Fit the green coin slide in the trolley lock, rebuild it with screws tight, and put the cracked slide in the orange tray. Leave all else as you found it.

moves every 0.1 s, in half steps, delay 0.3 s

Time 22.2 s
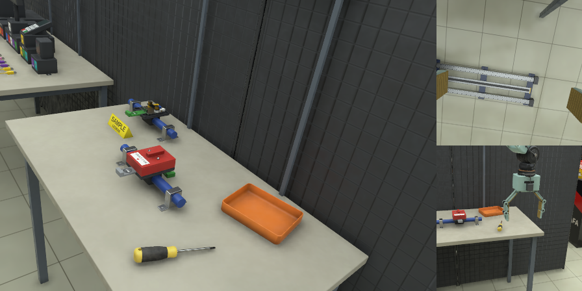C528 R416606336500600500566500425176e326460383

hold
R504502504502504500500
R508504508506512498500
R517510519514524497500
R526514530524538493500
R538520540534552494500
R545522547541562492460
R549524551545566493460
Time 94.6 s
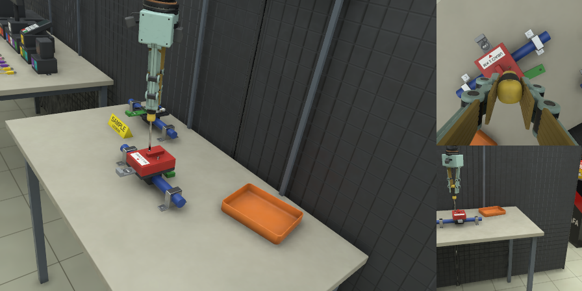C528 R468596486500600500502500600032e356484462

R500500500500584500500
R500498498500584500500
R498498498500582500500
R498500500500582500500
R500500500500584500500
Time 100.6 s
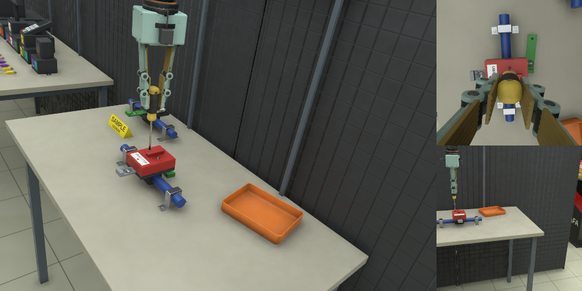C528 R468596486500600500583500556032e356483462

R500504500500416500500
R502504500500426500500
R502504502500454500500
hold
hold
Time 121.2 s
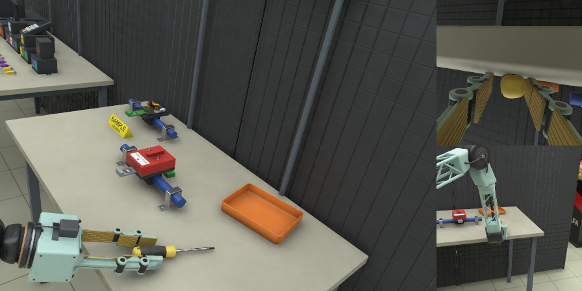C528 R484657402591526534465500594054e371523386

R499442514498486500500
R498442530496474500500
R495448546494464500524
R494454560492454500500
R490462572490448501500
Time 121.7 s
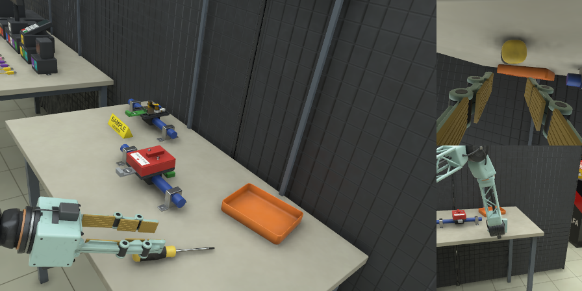C528 R484645404588526539459501591054e368515386

R490470576484444501500
R487474579478442501500
R489476580474442500500
R489476580470444502500
R489480580464444502500
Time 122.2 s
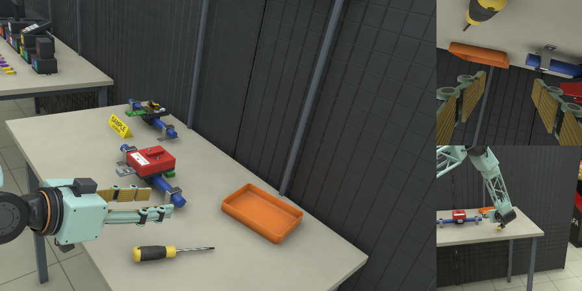C528 R481634421566532568426510567078e364509385

R487480581460446500500
R489484581456448501500
R489482581452452501500
R491484580450454499500
R489484580446456499500
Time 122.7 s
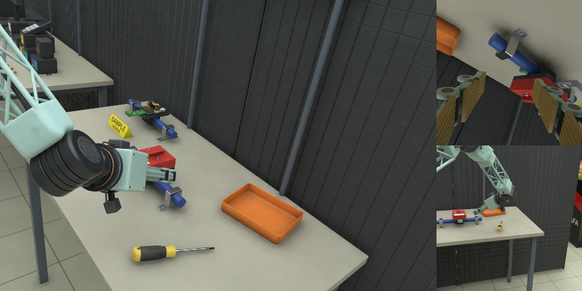C528 R478629442528556578404523518078e367506397

R489488581444458499500
R489488583442460497500
R491492582442460495500
R491494580442462495500
R492502572444468493500
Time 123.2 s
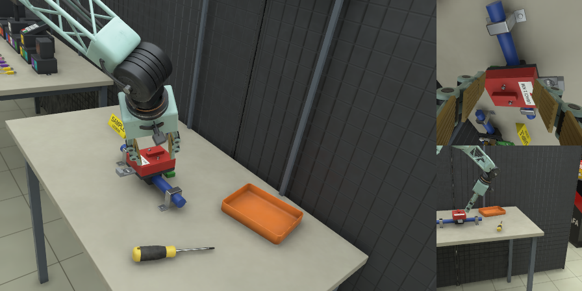C528 R475625462502586550407520469078e368500423

R492506562452474493500
R495506544464482494500
R496508528478488497500
R495506514490494499500
R498504504496498500500
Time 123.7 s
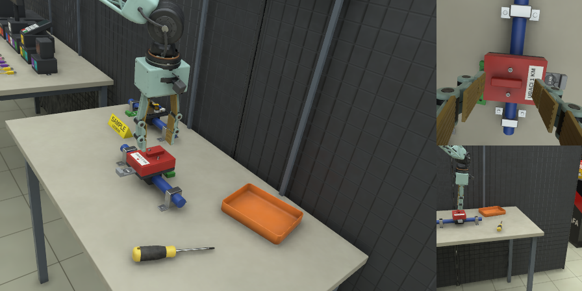C528 R474624480499600507422504438078e366497454

hold
hold
hold
hold
R500506500
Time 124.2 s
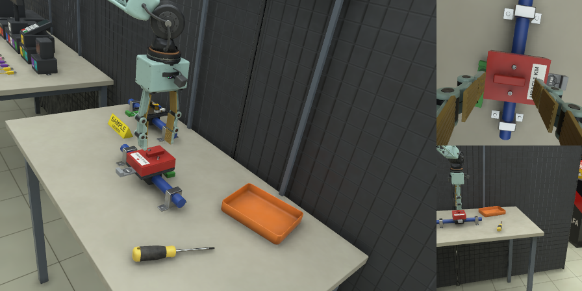C528 R473625482500600500424500435078e365498462

R500512498
R500522498
R500528500
R500528500
R500522500
R500514500
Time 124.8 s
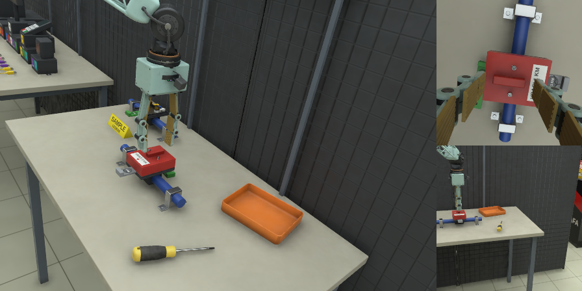C528 R473627482500600500424500435078e366499462

hold
R500504500
R500500500500500500460
R500500500500500500460
R500500500500500500460
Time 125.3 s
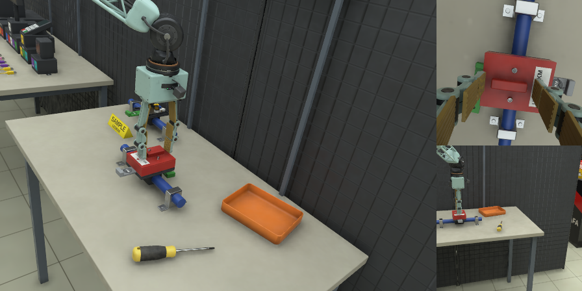C528 R473633482500600500424500435078e367501462

hold
R500500500500500500460
R500500500500500500460
R500500500500500500490
R500500500500500500490
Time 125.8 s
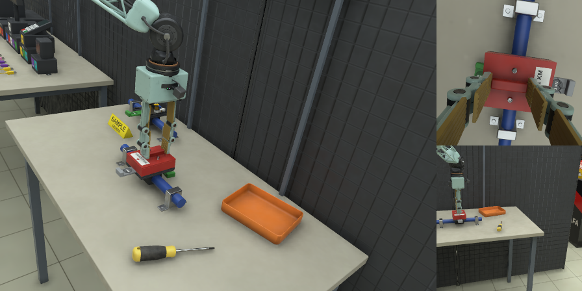C528 R473633482500600500424500435057e367501462

R500500500500500500490
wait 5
R500496500
R500490500
R500484500
R500476500
R500470500
R500462498
R498460494
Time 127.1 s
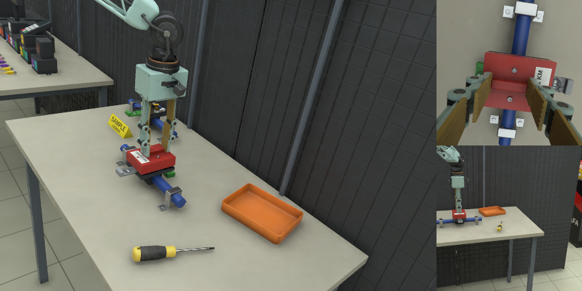C528 R473631482500600500424500435057e366500462

R491462477
R485470457
R478486431
R471502412
R466520402
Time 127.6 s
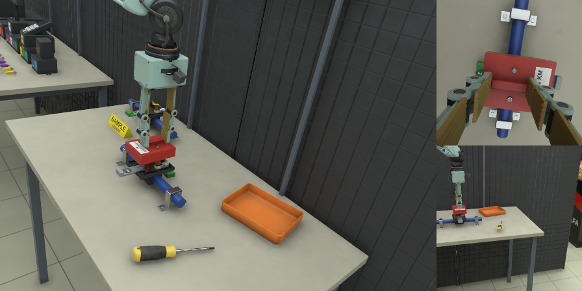C528 R472621479500600500424500435057e364495460

R464530400
R468544404
R471554412
R474566428
R481576447
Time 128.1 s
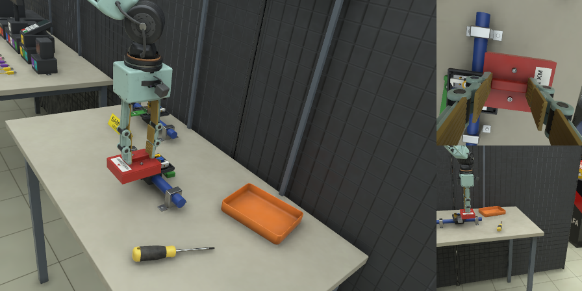C528 R464625455501600501424501435057e360486448

R490574469
R495564486
R498546496
R500528500
R500514502
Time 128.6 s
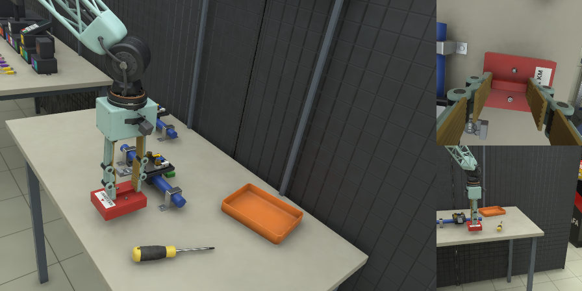C528 R459643441499600501424500435057e363490438

R500508500500500500517
hold
hold
hold
hold
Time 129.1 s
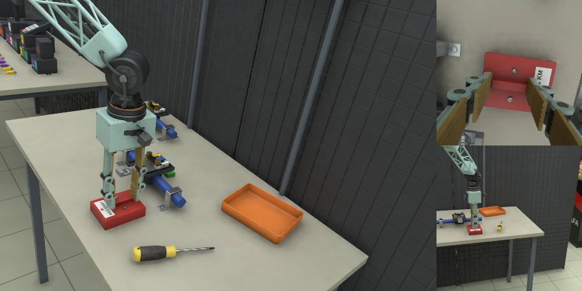C528 R459649441500600500424500435060e365493439

hold
R500496500
R500490502
R500478504
R501468512
R504460526
R507456545500500500460
